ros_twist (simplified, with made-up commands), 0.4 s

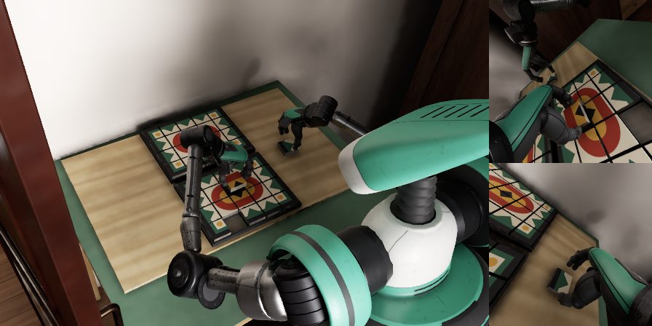R 604 -168 55, 2 -1 -100, 99 -12 2, 57, tips 15 11 125, 24 82 126, 6 83 125, -10 40 66, -21 39 60. L 539 66 63, 1 -3 -100, 1 100 -3, 45, tips 15 -17 124, 23 -76 125, 7 -77 125, -10 -42 56, -22 -42 51. Base. Camera -202 570 1070, 56 -40 -72, -52 -85 7

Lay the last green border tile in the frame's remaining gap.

right_twist: {linear: {x: 0.002, y: -0.001, z: -0.039}, angular: {x: 0.00, y: 0.00, z: 0.00}}
right_gripper: {position: 0.057}
right_thumb: {thumb_x: 0.000, thumb_y: 0.000, thumb_z: 0.000}
right_index: {index_x: 0.000, index_y: 0.000, index_z: 0.000}
right_middle: {middle_x: 0.000, middle_y: 0.000, middle_z: 0.000}
right_ring: {ring_x: 0.000, ring_y: 0.000, ring_z: 0.000}
right_little: {little_x: 0.000, little_y: 0.000, little_z: 0.000}
left_twist: {linear: {x: 0.003, y: 0.005, z: -0.030}, angular: {x: 0.00, y: 0.00, z: 0.00}}
left_gripper: {position: 0.030}
left_thumb: {thumb_x: 0.000, thumb_y: 0.000, thumb_z: 0.000}
left_index: {index_x: 0.000, index_y: 0.000, index_z: 0.000}
left_middle: {middle_x: 0.000, middle_y: 0.000, middle_z: 0.000}
left_ring: {ring_x: 0.000, ring_y: 0.000, ring_z: 0.000}
left_little: {little_x: 0.000, little_y: 0.000, little_z: 0.000}
cmd_vel: {linear: {x: 0.000, y: 0.000}, angular: {z: 0.000}}
